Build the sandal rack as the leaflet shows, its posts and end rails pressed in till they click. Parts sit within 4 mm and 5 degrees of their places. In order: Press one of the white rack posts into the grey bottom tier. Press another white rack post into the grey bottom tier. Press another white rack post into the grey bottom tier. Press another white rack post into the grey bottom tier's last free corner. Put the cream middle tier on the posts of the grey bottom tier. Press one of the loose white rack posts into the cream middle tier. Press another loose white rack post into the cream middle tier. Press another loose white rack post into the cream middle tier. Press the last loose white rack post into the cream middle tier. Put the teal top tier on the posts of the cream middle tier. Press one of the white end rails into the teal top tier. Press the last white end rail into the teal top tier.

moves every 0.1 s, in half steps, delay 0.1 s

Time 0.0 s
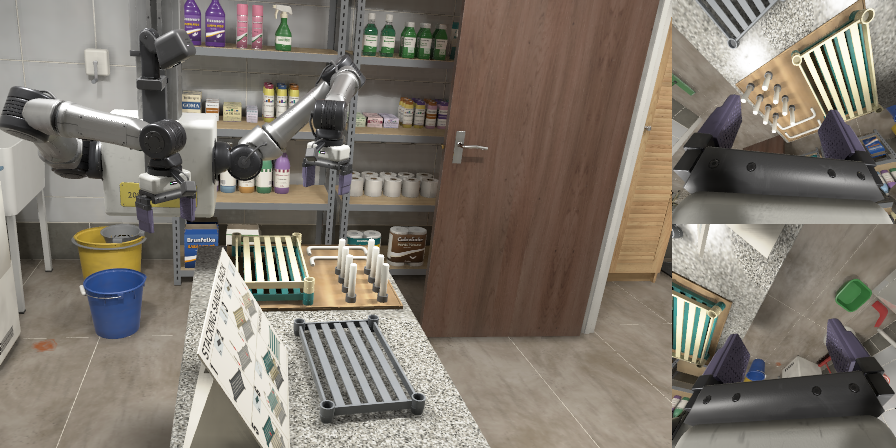C520 R419616548502600500439501421094e340567572 L502609608501600497416502554094e509549689

hold
R500498500 L500498500
R500492500e500492500 L500492500e500492500
R500484500e500484500 L500484500e500482500
R500476500e500474500 L500476500e500474500
R500470500e500468500 L500468500e500468500
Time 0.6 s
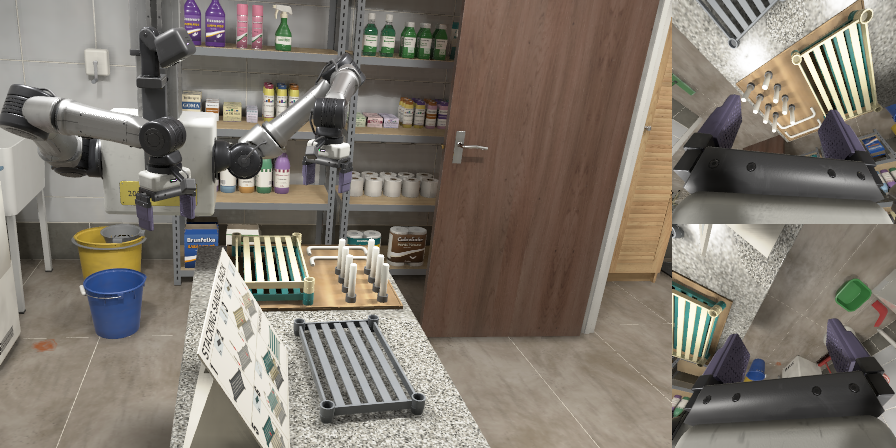C520 R419614548502600500439501421094e340566572 L502607608501600497416502554094e509547690

R500460500e500462500 L500460500e500462500
R500454500e500458500 L500454500e500458500
R500448500e501454503 L500448500e499456502
R500450500e501454503 L500450500e499456502
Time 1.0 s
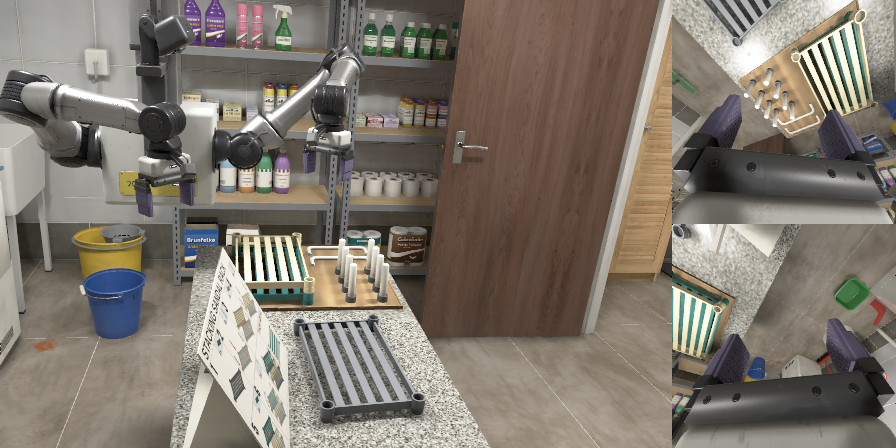C520 R419606548502600500439501421094e340558572 L502599608501600497416502554094e509539690

R500454500e502456501 L500454500e500456500
R500458500e500458500 L500458500e500456500
R500458500e500458500 L500460500e500458500
R500458500e500458500 L500458500e500458500
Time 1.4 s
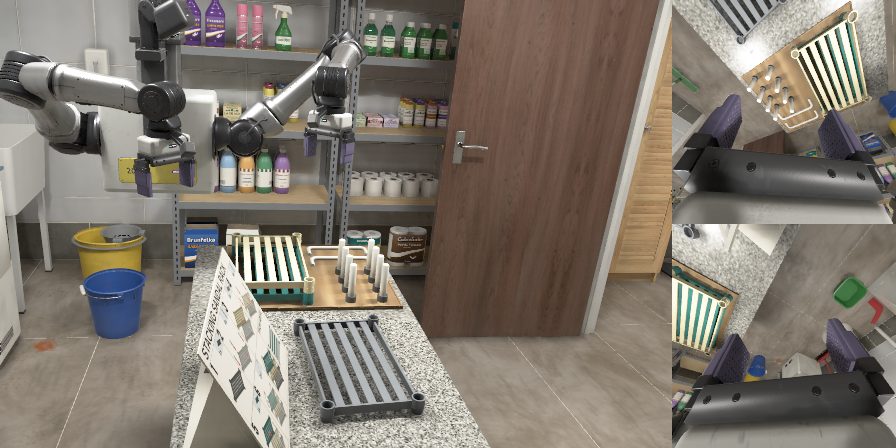C520 R419595548502600500439501421094e340548572 L502588608501600497416502554094e509530690

R500456500e500458500 L500456500e500458500
R500458500e500458500 L501458498e500458500
R500462500e500460500 L500462500e501460498
R500460500e500458500 L500460500e500458500
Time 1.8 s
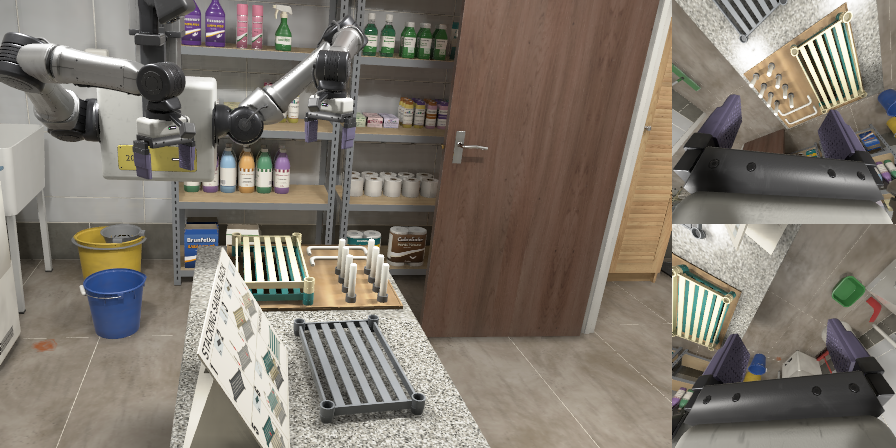C520 R419586548502600500439501421094e340539572 L502579608501600497416502554094e509521690

R500460500e500458500 L500460500e500458500
R500458500e500458500 L500460500e500458500
R500458500e500460500 L500458500e500458500
R500458500e500460500 L500458500e500458500
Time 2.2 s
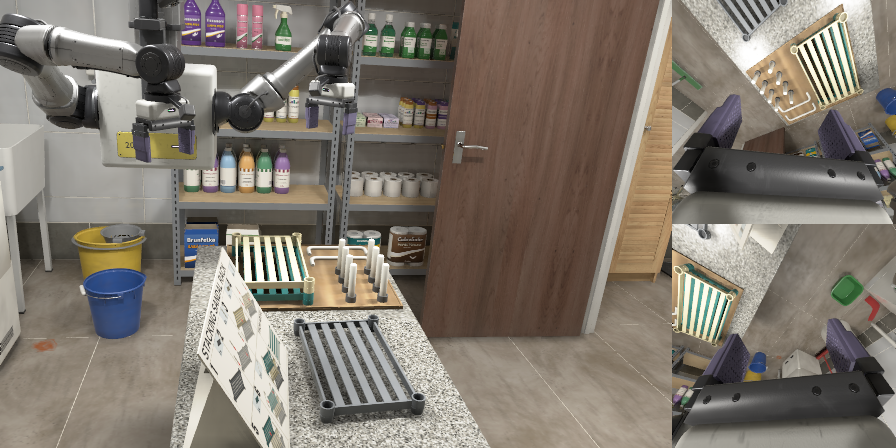C520 R419578548502600500439501421094e340530572 L502571608501600497416502554094e509512690

R500460500e500460500 L500458500e500460500
R500462500e500460500 L500462500e500460500
R500462500e500460500 L500462500e500460500
R500458500e500458500 L500458500e500460500
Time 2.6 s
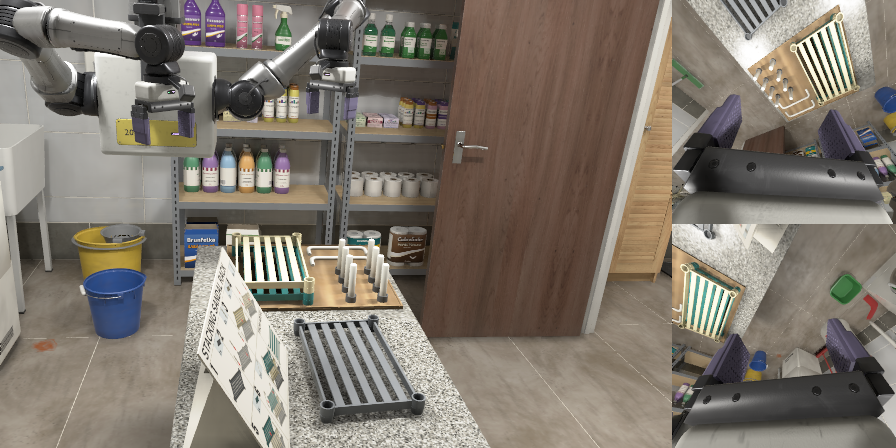C520 R419569548502600500439501421094e340521572 L502562608501600497416502554094e509503690

R500460500e500460500 L500460500e502460501
R500458500e500460500 L500460500e500460500
R500462500e500462500 L500462500e500460500
R500460500e500460500 L500460500e500460500
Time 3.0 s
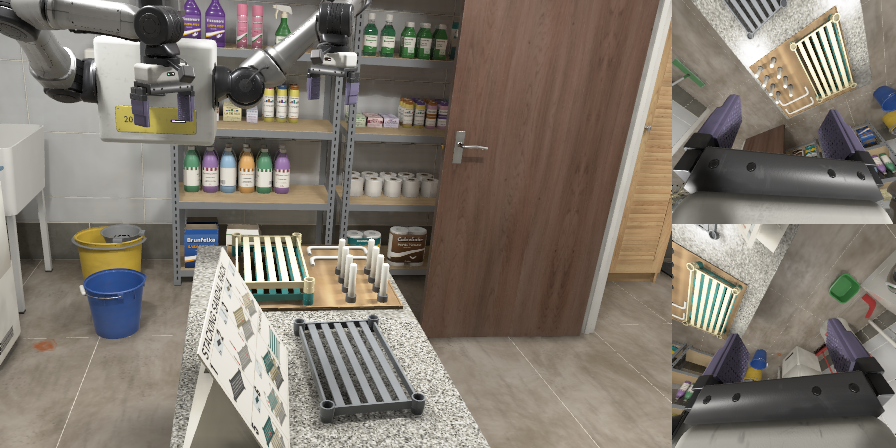C520 R419560548502600500439501421094e340513572 L502553608501600497416502554094e509494690

R500458500e500458500 L500458500e500460500
R500458500e500458500 L500458500e500460500
R500460500e500460500 L500460500e500460500
R500462500e501460498 L500462500e500460500
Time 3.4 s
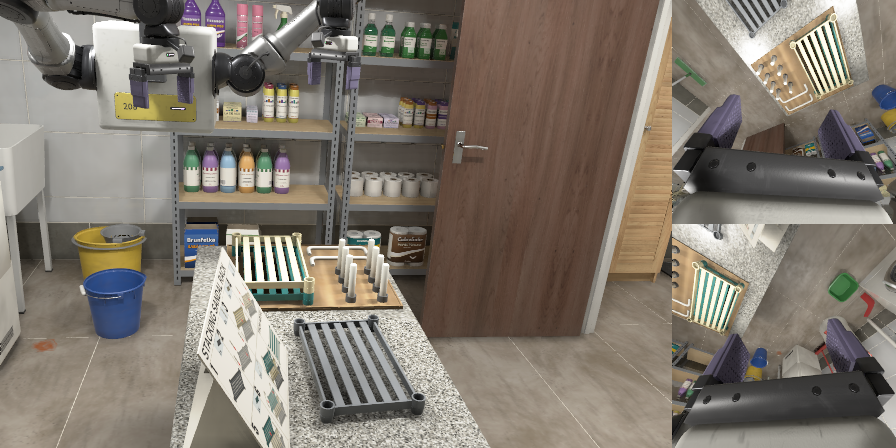C520 R419551548502600500439501421094e340504572 L502544608501600497416502554094e509486690

R500460500e500460500 L500460500e500458500
R500460500e500460500 L500460500e500458500
R500462500e500460500 L500462500e500460500
R500468500e501462498 L500468500e503462499
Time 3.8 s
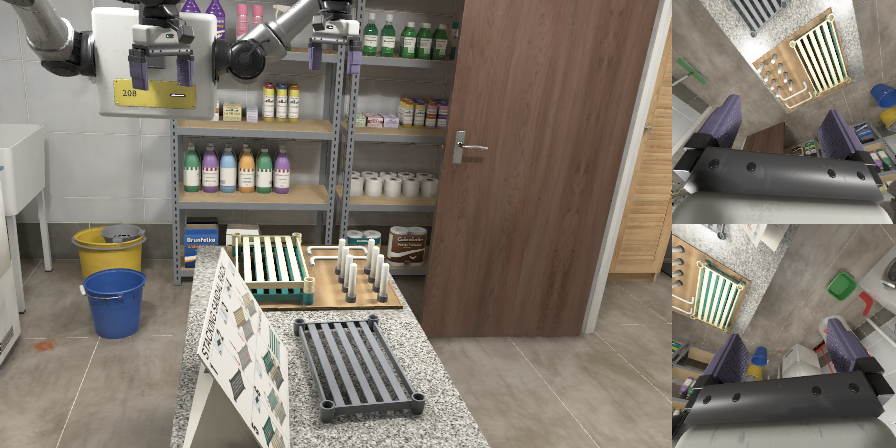C520 R419543548502600500439501421094e340495572 L502536608501600497416502554094e509477690

R500474500e499468497 L500474500e504466498
R500482500e499478497 L500482500e503476499
R500492500 L500492500
hold
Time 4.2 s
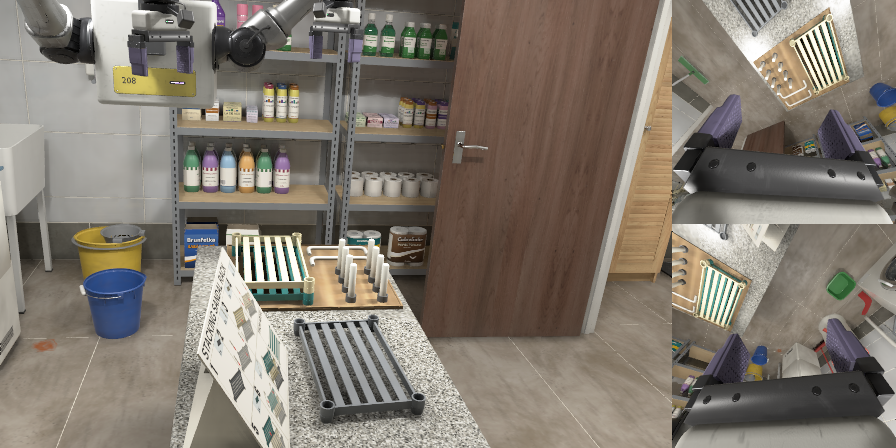C520 R419537548502600499439501421094e340489572 L502530608501600497416502554094e509470689

L500498500
hold
hold
hold
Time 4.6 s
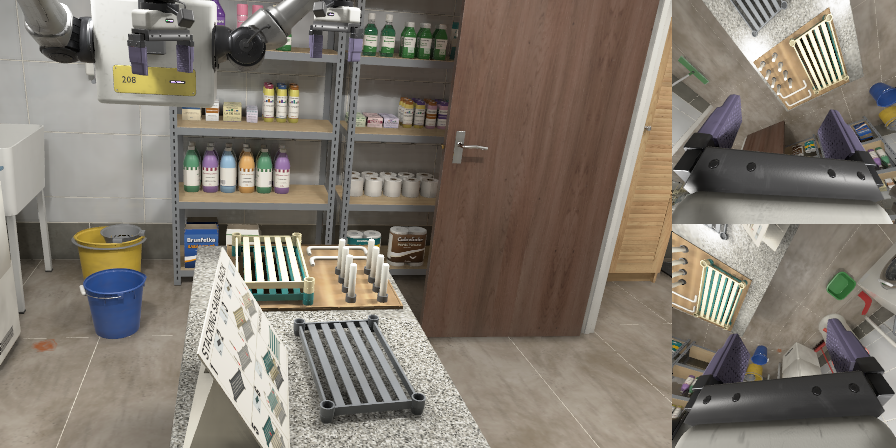C520 R419537548502600500439501421094e340489572 L502530608501600497416502554094e509470689

B501500502
B505500507
B510500513
B515500521
B519500528
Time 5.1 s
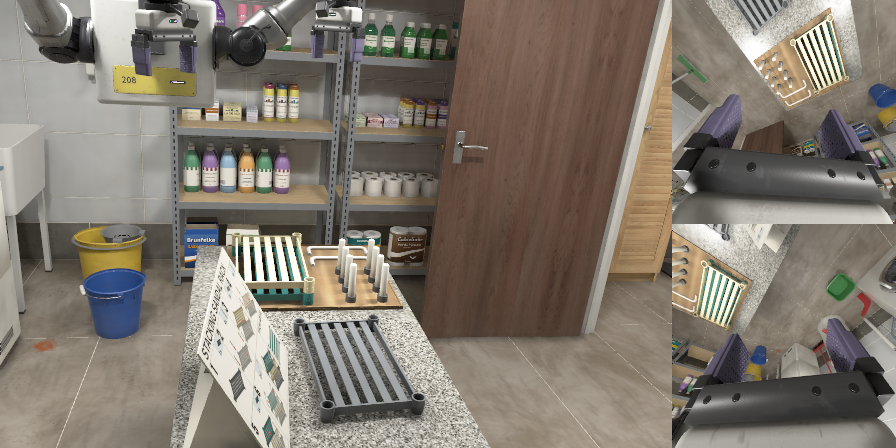C520 R422537547502600500440501420094e342489569 L504530608501600497415502553094e509470690

B524500534
B530499540
B535498547
B540496553
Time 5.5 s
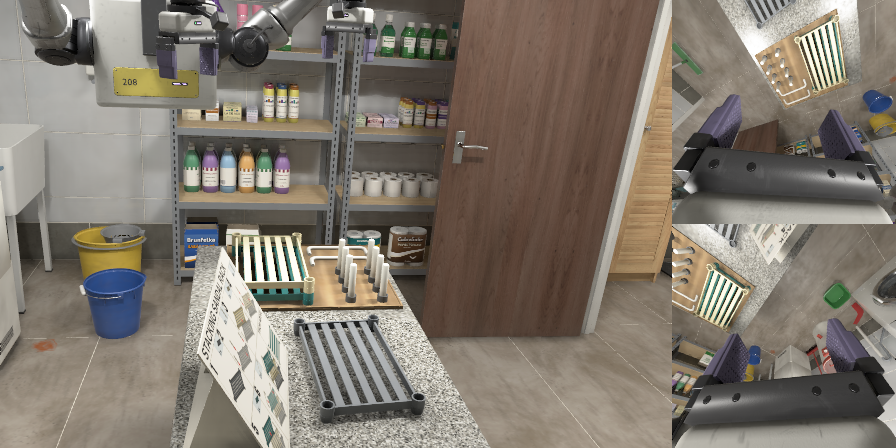C520 R436537542502600500448501414094e354489556 L511530611501600497410502544094e509470692

B545494557
B550492562
B554488566
B557484571
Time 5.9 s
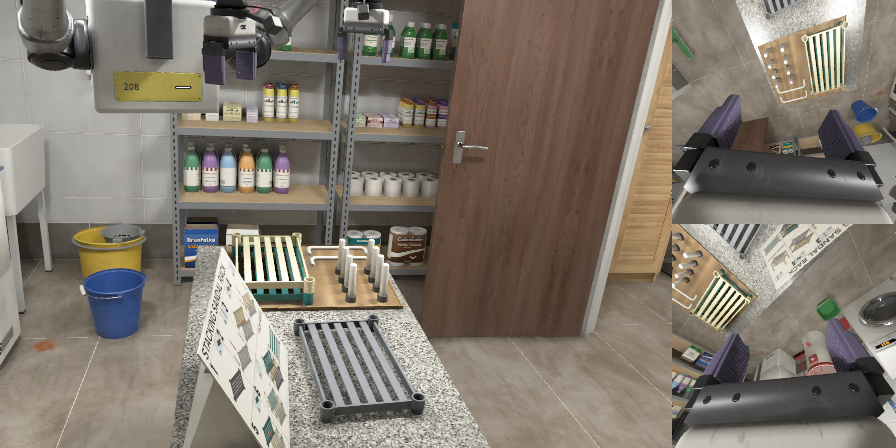C520 R458537533502600500463501407094e375489534 L521530614501600497404502529094e505470694

B561481574
B563476577
B564471579
B564466580
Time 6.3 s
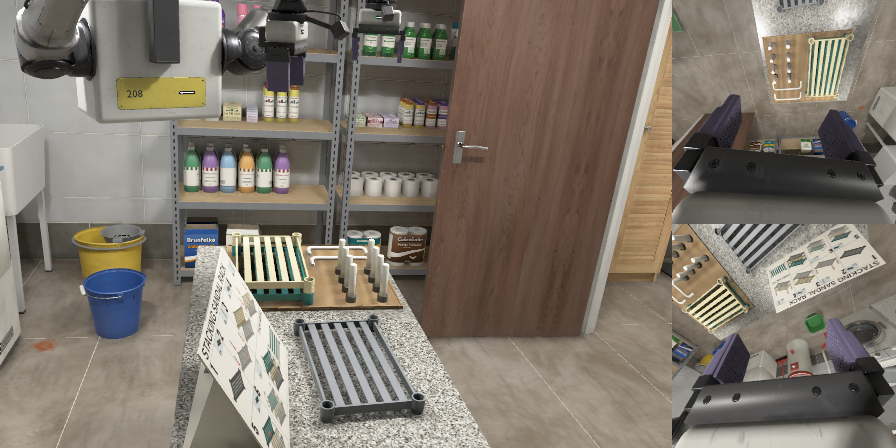C520 R484537525502600501484501401094e403489507 L528530617502600497400502507094e495470692

B563462581
B562458582
B559454582
B555451581
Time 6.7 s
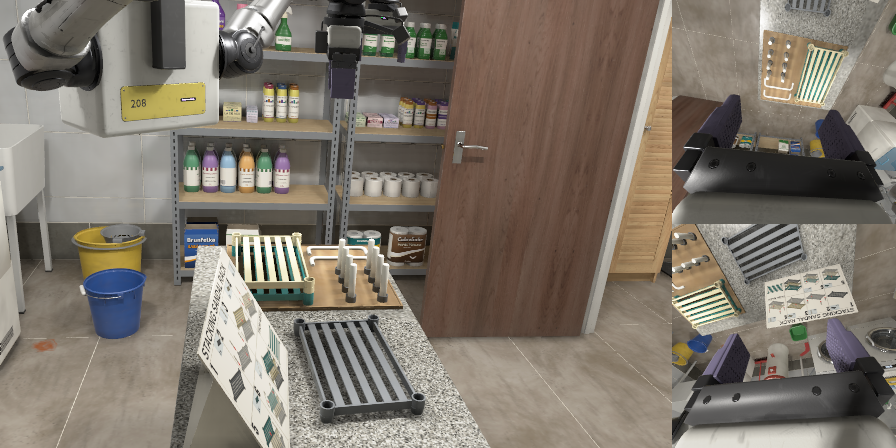C520 R509537518502600501509501400094e434489482 L529530618503600498401502483094e479470683

B551450580
B546449578
B540448576
B535448573
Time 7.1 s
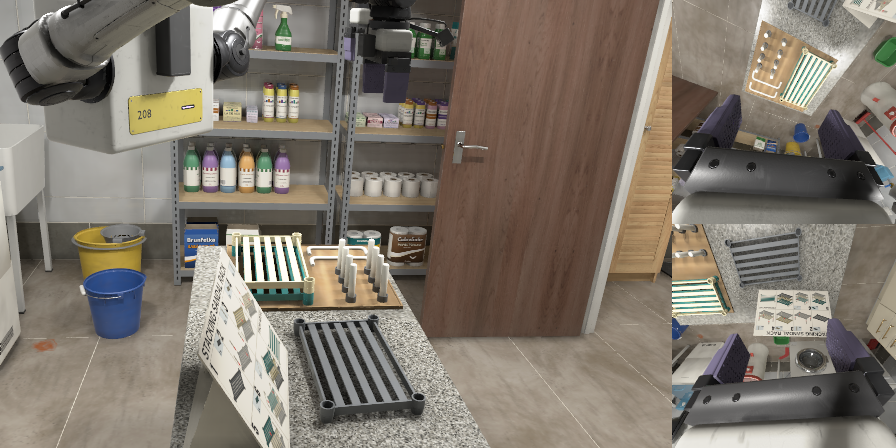C520 R526537516502600502532501405094e462489463 L522530618503600499408502460094e458470669

B531450569
B526453564
B521456560
B517460555
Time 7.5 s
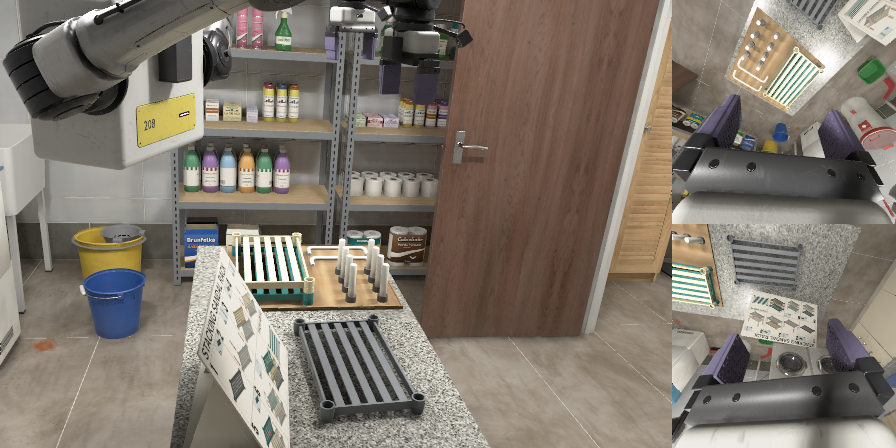C520 R535537517501600502551501414094e484489452 L510530616503600499418502442094e437470653

B513464550
B510469544
B508474538
B505478531
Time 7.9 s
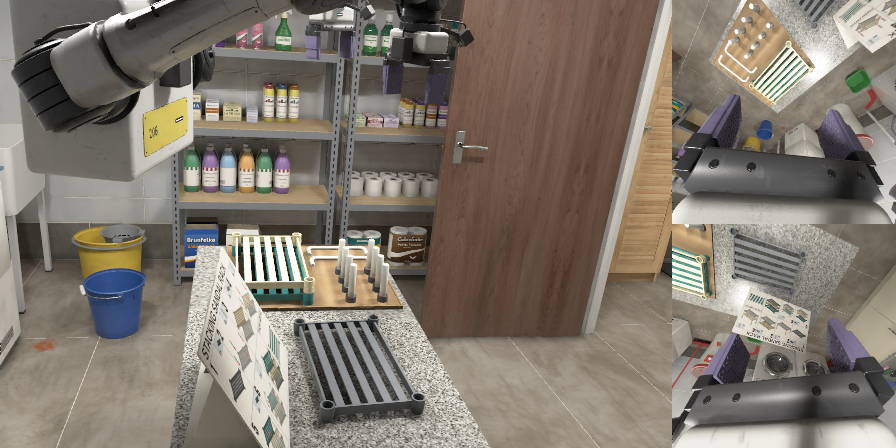C520 R538537520501600502563501423094e497489448 L498530614503600500428502430094e420470640

B503483524
B503488517
B502493511
hold
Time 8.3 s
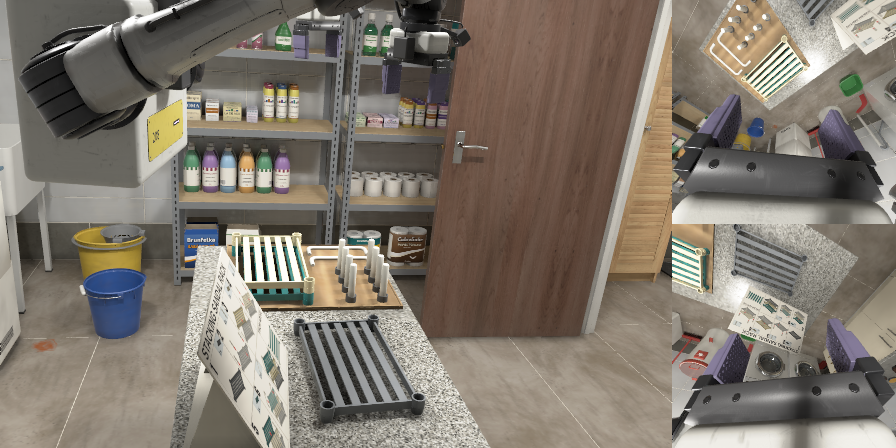C520 R538537522501600502569501428094e503489447 L492530613503600500434502425094e412470632

hold
hold
hold
hold
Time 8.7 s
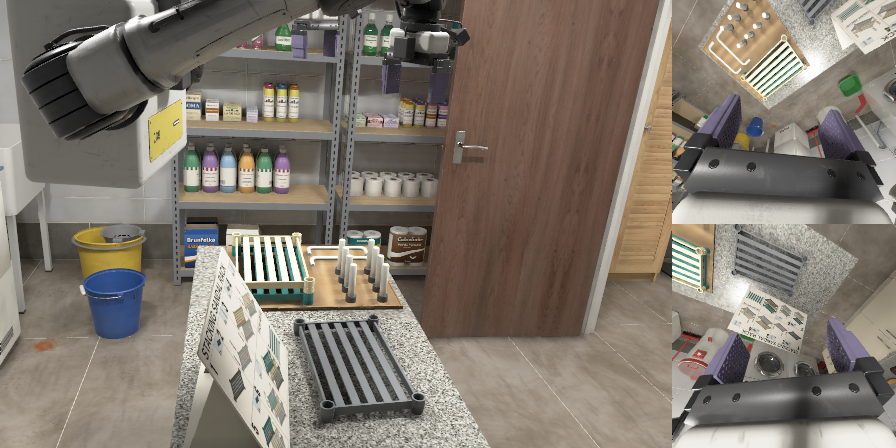C520 R538537523501600502570501428094e504489448 L491530613503600500434502425094e411470632

L503502499498500499500
L506508497495502497500
L512514495491502492500e504510509
L520522493487504490500e505514512
L528528488482504487500e508522518
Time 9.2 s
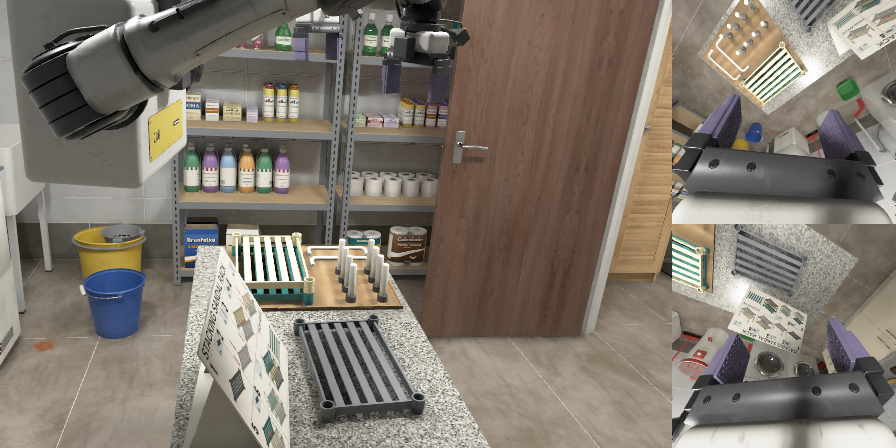C520 R538537523501600502570501428094e504488447 L493532612507600495434501425094e411471633

L534534485478506483500e508532526
L540536484474506478500e509536528
L543540481470504476500e511542532
L547542479469502473500e512550535
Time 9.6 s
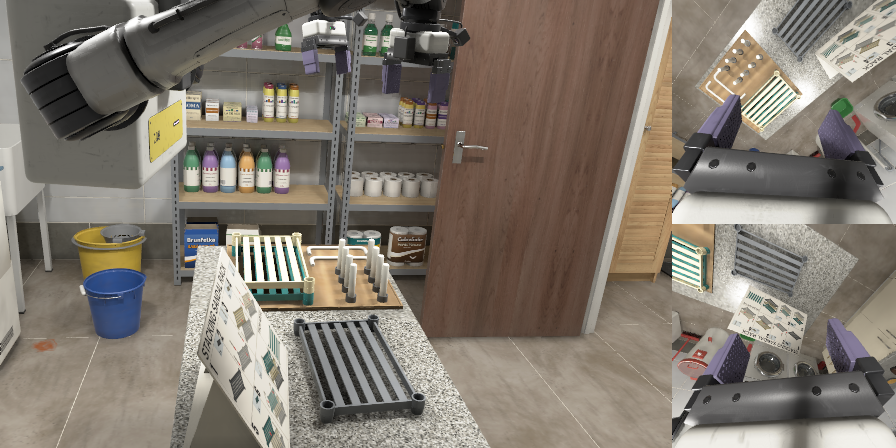C520 R538537523501600502570501428094e504489447 L500540609519596478430497428094e414477638

L552544477467500469500e514556536
L555544477466498467500e516562537
L559544479465494464500e517568535
L560544480465490461500e518572533
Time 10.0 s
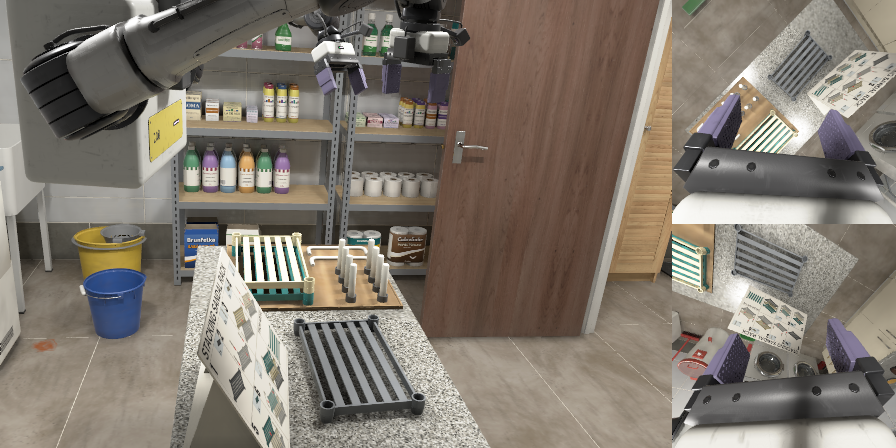C520 R538537523501600502570501428094e504488447 L512549604540581456430496429094e417489645

L558544483467486460500e516580532
L557542489469482461500e518582529
L555546493471476462500e518584524
L551550500473470466500e521588519
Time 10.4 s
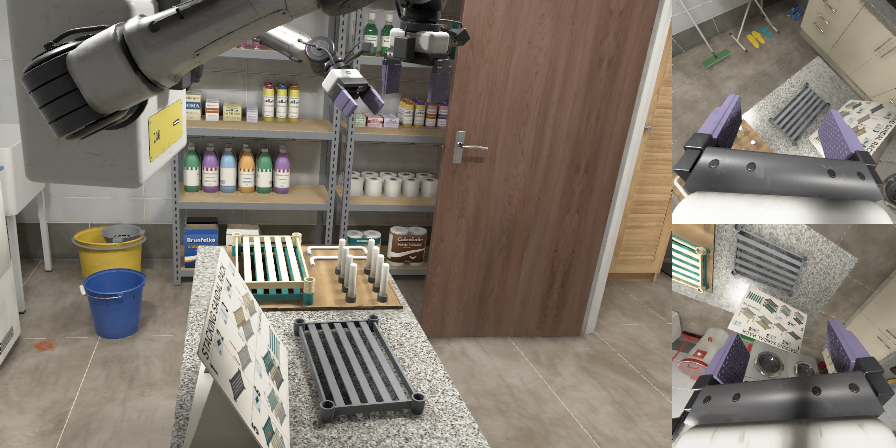C520 R538537523501600502570501428094e504488448 L524558601565554446437498422094e421505652

L545556503477468468500
L538558506479464472500e519590511
L529566510481460477500
L522576517483456486500
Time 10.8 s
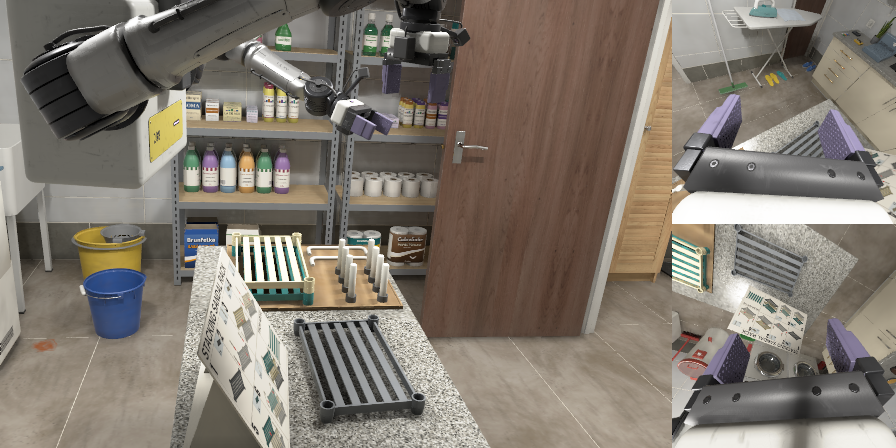C520 R538537523501600502570501428094e504489447 L533570602586529458457495410094e425524656

L514584520484454491500
L504594521487452499500
L494598518488454505500e516580488
L485600514491456508500e516576484
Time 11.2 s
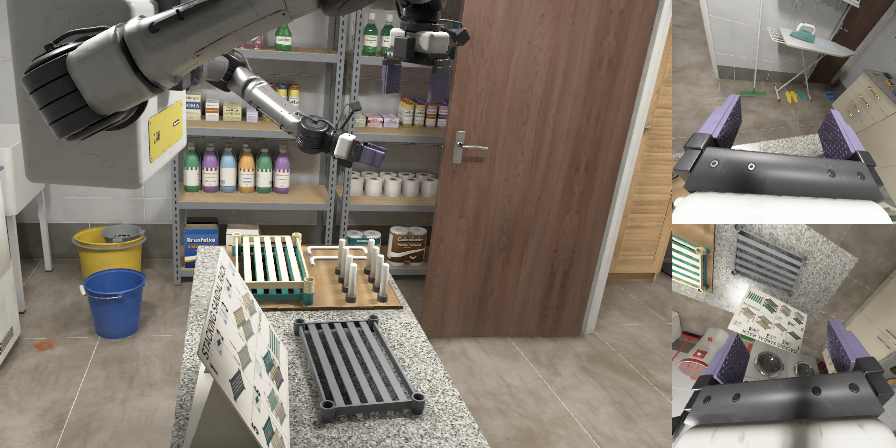C520 R538537523501600502570501428094e504489448 L536588606597522486489486402094e428544655

L475608515494458515500e514568483
L461624519498458524500e513564482
L451626525502460529500e510554483
L443622522505464531500e509546484
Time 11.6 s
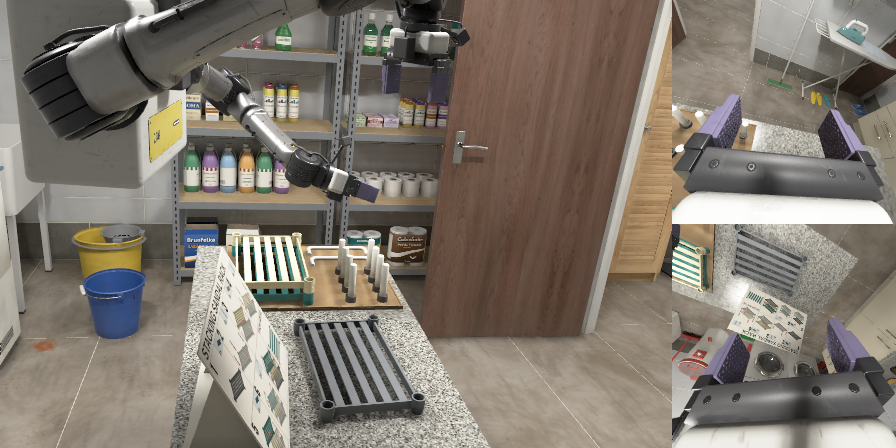C520 R538537523501600502570501428094e504489447 L530613610593534515522483404094e432559652

L442608520506470529500e509538484
L446588513506476526500e508532486
L451570509506482522500e507526488
L460552505506486517500e505520491
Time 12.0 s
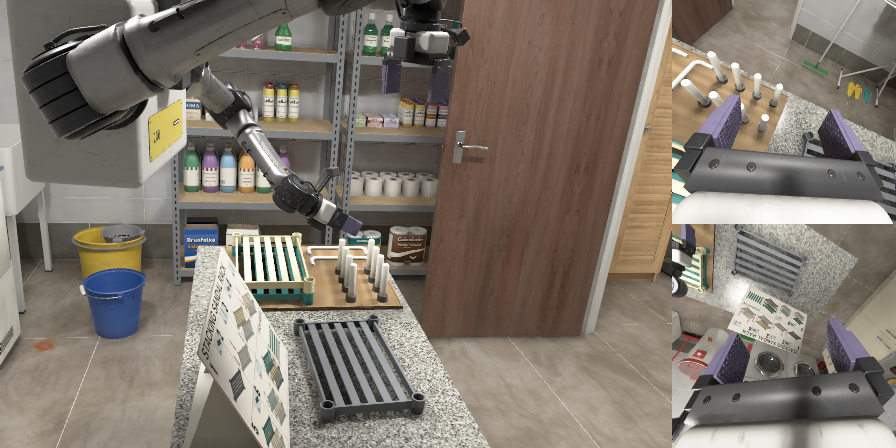C520 R538537523501600502570501428094e504488448 L518634613579550535543494410094e433567648

L472536505505490512500e504514493
L485520503502494508500
hold
L498500499
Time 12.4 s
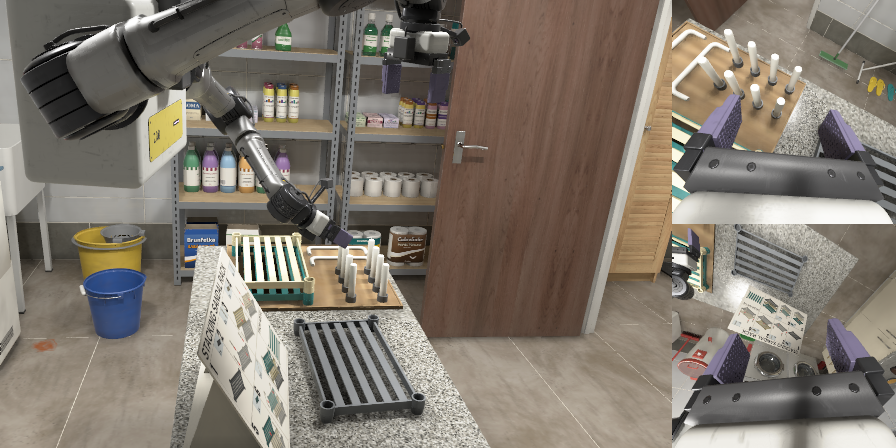C520 R538537523501600502570501428094e504488447 L513641614573555541549500413094e434570647

hold
L500500500
L502502501500500500460
L505518503500500500460
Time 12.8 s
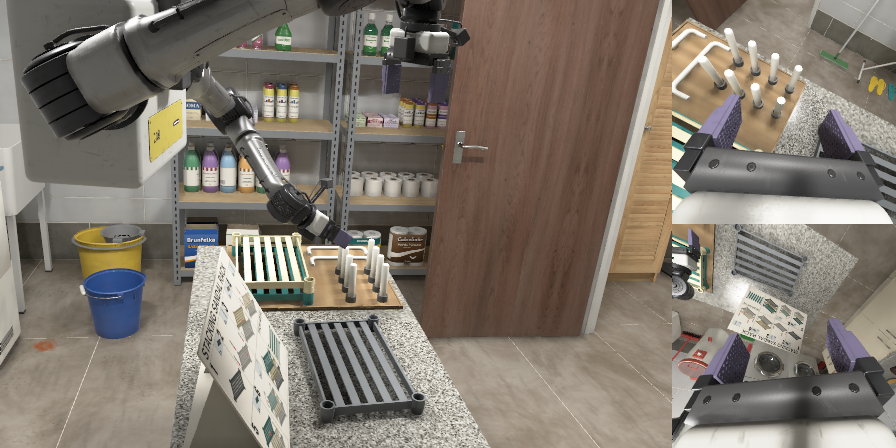C520 R538537523501600502570501428094e504489447 L512641614573555541549500413094e434570647

L510536506500500500460
L514558508
L517570510500500500460
L516576509500500500460
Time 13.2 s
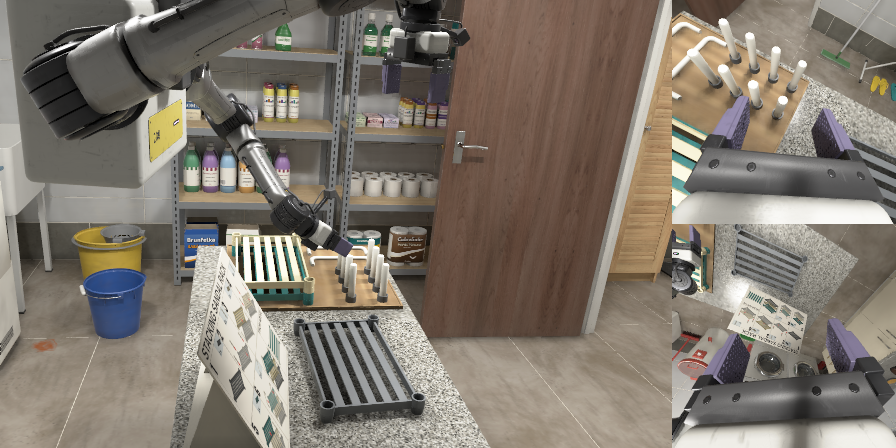C520 R538537523501600502570501428094e504489447 L515650615573555541549500413072e435575645

L514572508500500500467
L510556506
L509540505
L505520503
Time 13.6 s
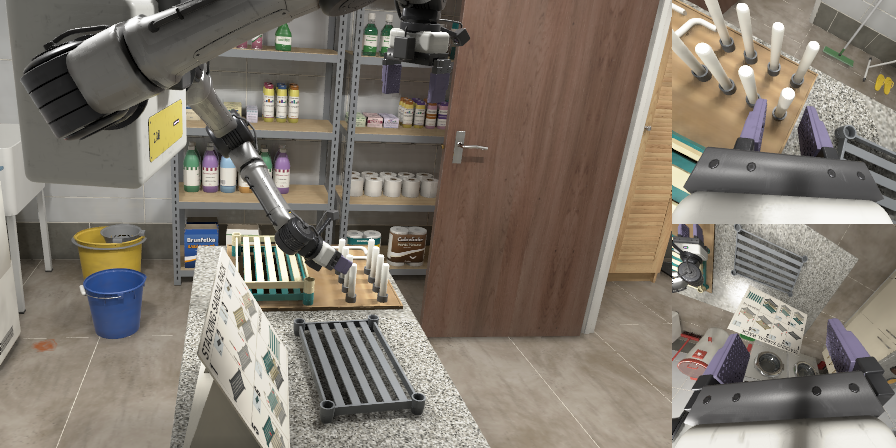C520 R538537523501600502570501428094e504488447 L518664617573555541549500413036e437584639

hold
hold
L512510507500500500494
L527520513
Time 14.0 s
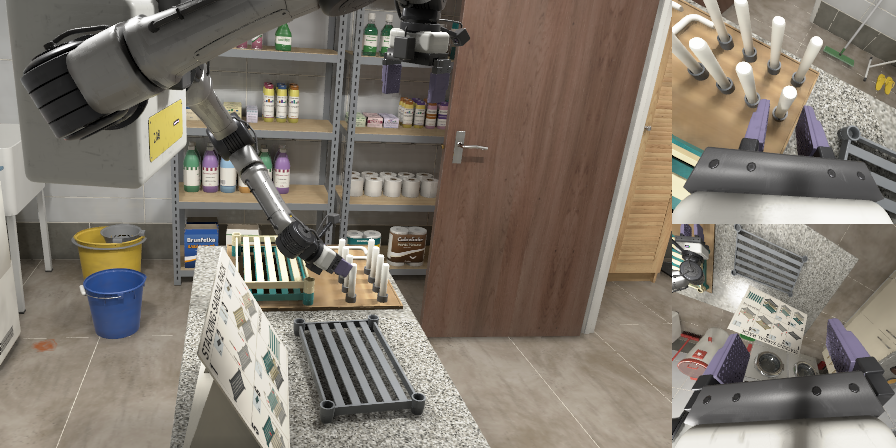C520 R538537523501600502570501428094e504488447 L519666617573555541549500413034e437586637

L537524517500502500500
L537526517
L533524515
L526520511
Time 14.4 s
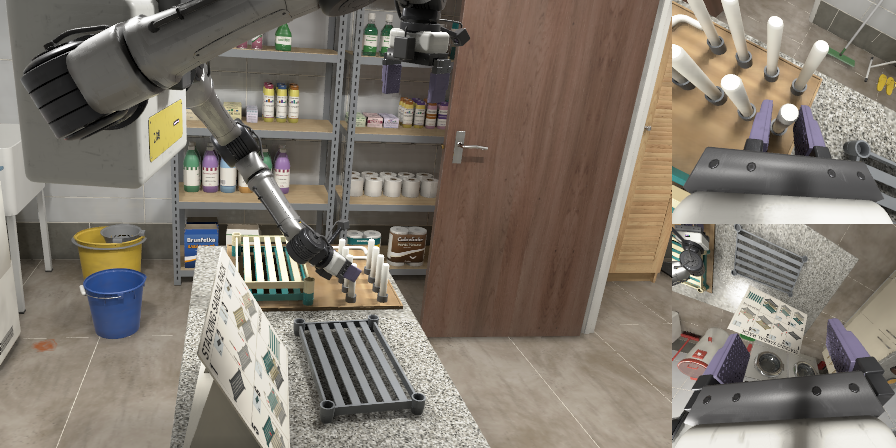C520 R538537523501600502570501428094e504489447 L526671621573555540548500412028e441589634

L517510507
L505504503
hold
L498500499500500500472
hold
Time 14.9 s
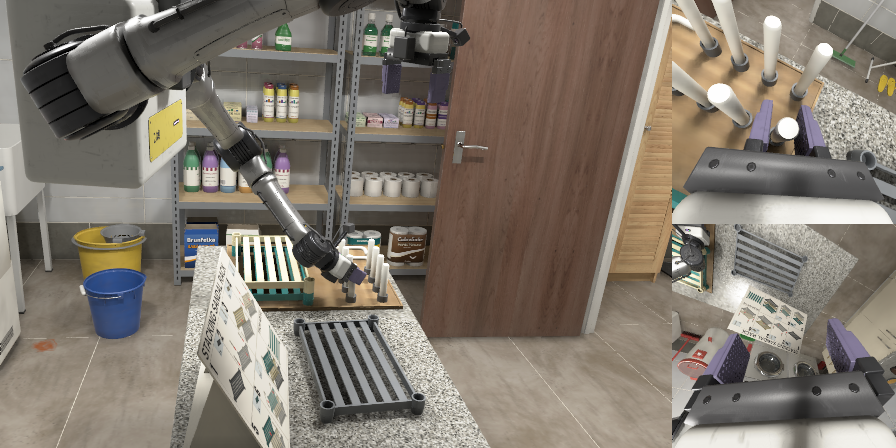C520 R538537523501600502570501428094e504488447 L529673622573555540548500412028e443591632

hold
hold
hold
hold
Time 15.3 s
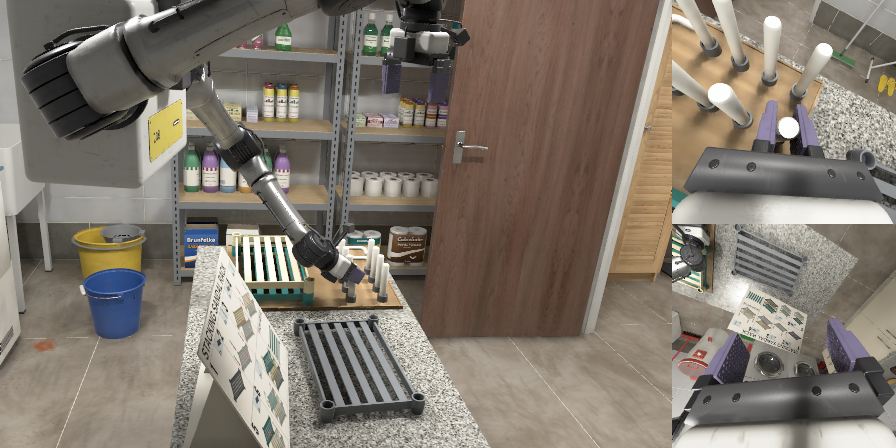C520 R538537523501600502570501428094e504489447 L529673622573555540548500412018e443591632

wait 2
L500476500
L501452494500502500500
L506448466500510500500
L510460432500520500500
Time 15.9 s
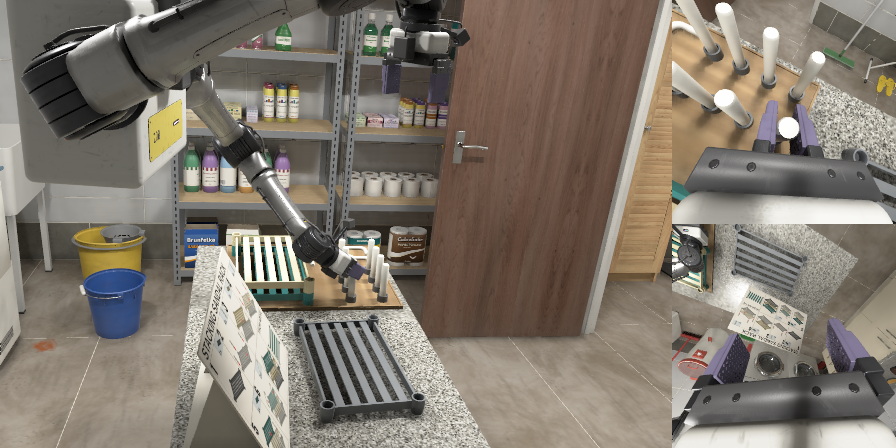C520 R538537523501600502570501428094e504489447 L529668621573555540548500412018e442588634

L512478403500526500500
L514488392500530500500e521512484
L514494388500530500500e526516478
L514496388500528500500
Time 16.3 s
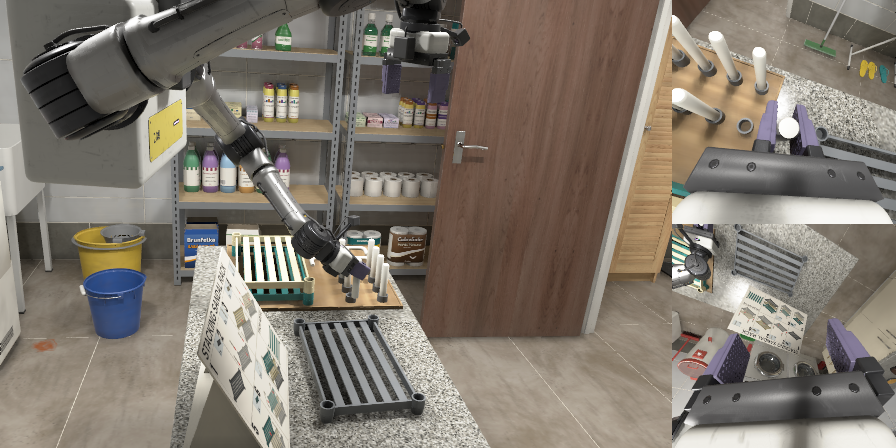C520 R538537523501600502570501428094e504489448 L531662603579555527532500405018e445588634

L514496388500528500500
L512496387498530499500
L512494387498530499500
L512496387500530500500
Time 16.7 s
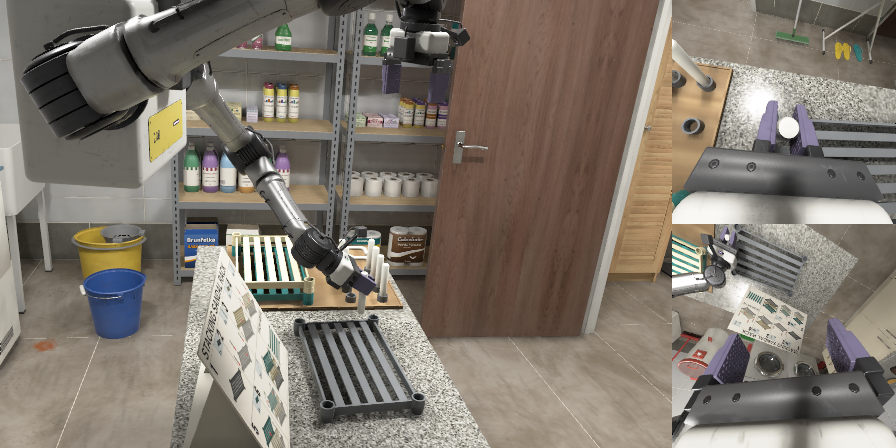C520 R538537523501600502570501428094e504489447 L534661579583555509511500401018e450593628

L514494388500530500500
L513494390500528500500
L511496389499528502500
L511496389499528502500
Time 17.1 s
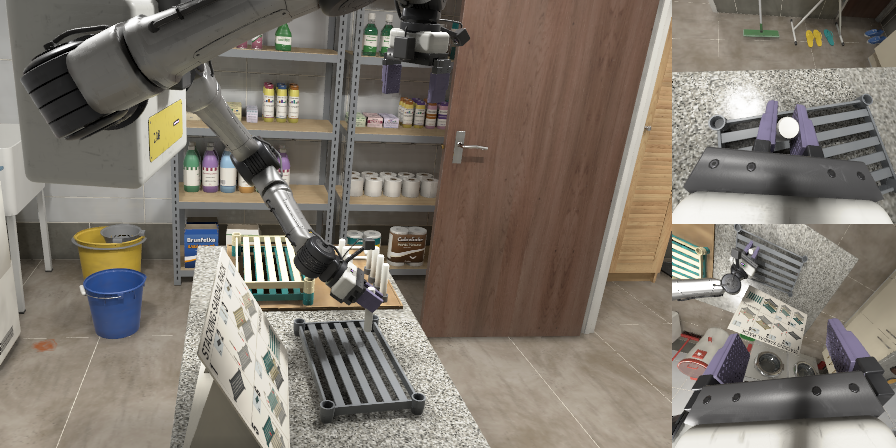C520 R538537523501600502570501428094e504489447 L537660555583555492489501401018e457597619

L509494392500530500500
L509494401500530500500
L507496421500524500500
L506498446500516500500
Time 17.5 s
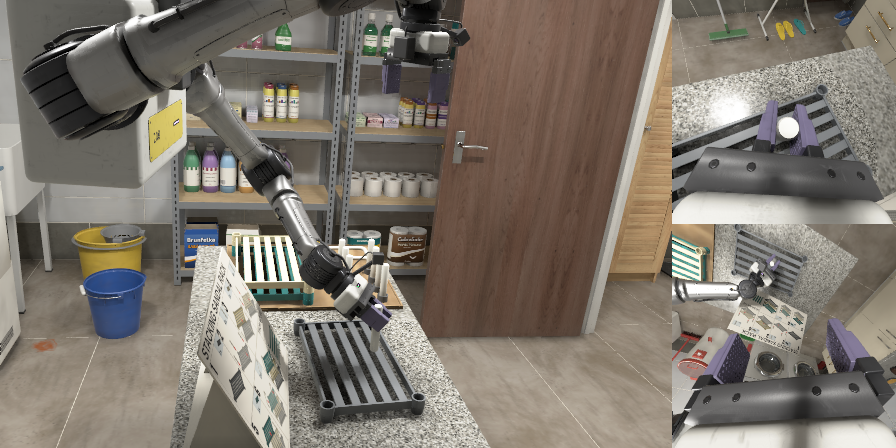C520 R538537523501600502570501428094e504489448 L539659532579555474468501405018e466600609

L502498473
hold
hold
hold
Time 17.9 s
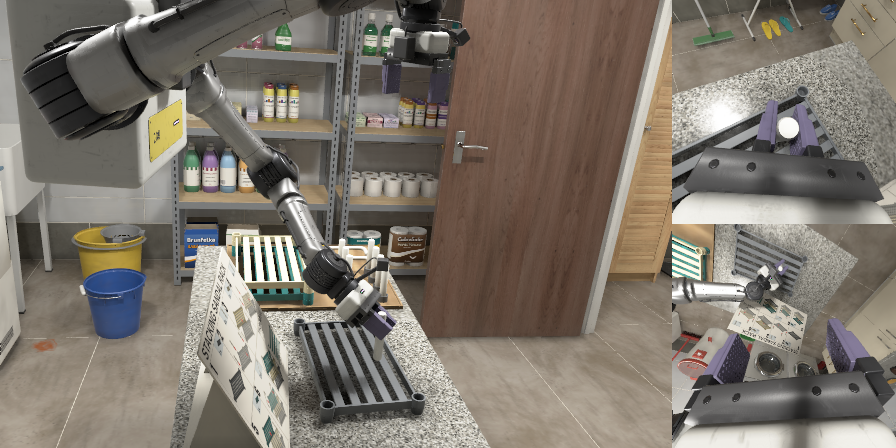C520 R538537523501600502570501428094e504489448 L540658525577555468462501408018e469600606

L512502486
L527502469
L544500452
L554500443499500502500
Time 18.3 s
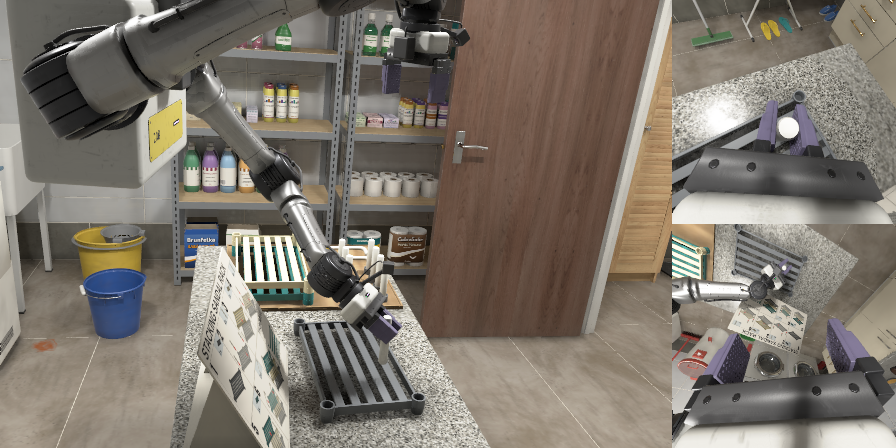C520 R538537523501600502570501428094e504489448 L544659521577555468462501408018e471601602

L559502437
L558502436
L550506446
L538510458
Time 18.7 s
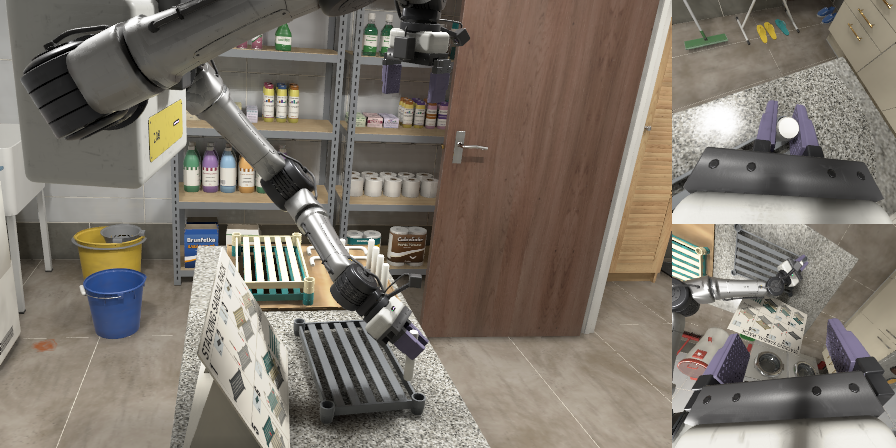C520 R538537523501600502570501428094e504489448 L556659507577555468462500408018e480601588

L523520476
L510530487
L502532497
L500526500
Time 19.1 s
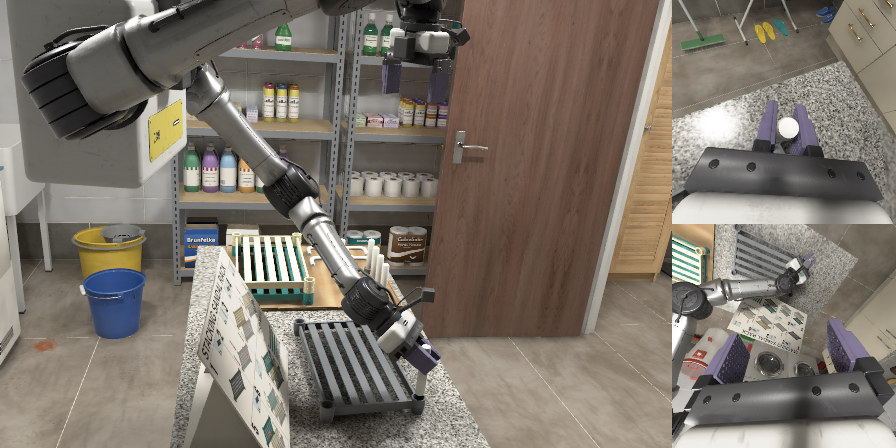C520 R538537523501600502570501428094e504488447 L561664503577555468462500408018e482602577

L499522502
L497522501
L499524497
L500520500
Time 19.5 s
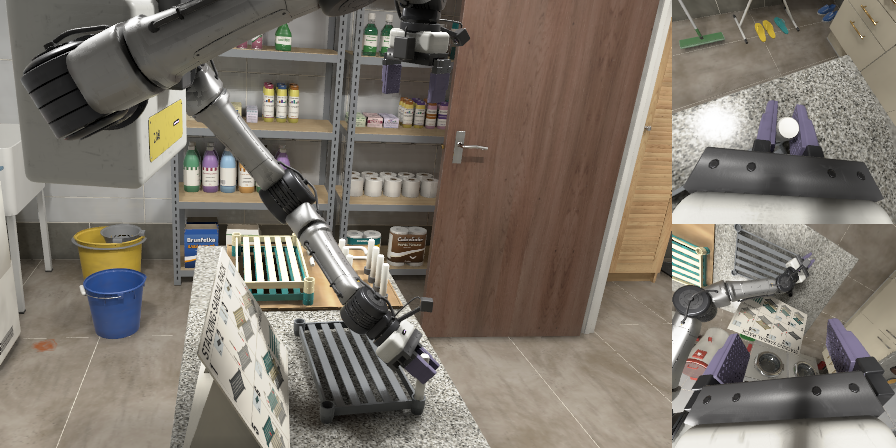C520 R538537523501600502570501428094e504489448 L561669503577555468462500408018e480604574

L500516500
hold
L498516499
hold
L498514499
